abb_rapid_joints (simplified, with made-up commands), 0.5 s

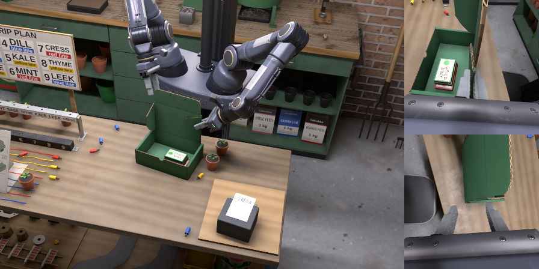R joints -19 13 6 125 -8 27 -70, 376 -33 1062, 25 40 -88, 95 9 31, 50. L joints 55 34 39 113 13 46 -114, 403 188 987, 8 -76 -64, -99 -11 0, 5. Torso joints 576. Base. Camera 1687 819 2160, -69 -33 -65, -46 89 4
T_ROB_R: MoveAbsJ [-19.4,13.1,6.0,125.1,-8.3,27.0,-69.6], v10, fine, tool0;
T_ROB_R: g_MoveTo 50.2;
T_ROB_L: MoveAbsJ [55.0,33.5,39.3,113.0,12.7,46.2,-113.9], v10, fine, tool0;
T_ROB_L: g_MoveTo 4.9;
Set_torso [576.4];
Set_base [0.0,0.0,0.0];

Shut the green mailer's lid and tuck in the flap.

T_ROB_R: MoveAbsJ [-48.1,20.8,-0.6,118.5,-35.8,33.8,-26.9], v300, fine, tool0;
T_ROB_L: MoveAbsJ [54.9,33.6,39.2,112.9,12.6,46.2,-113.8], v10, fine, tool0;
T_ROB_L: g_MoveTo 0.4;
Set_base [0.0,0.1,0.0];
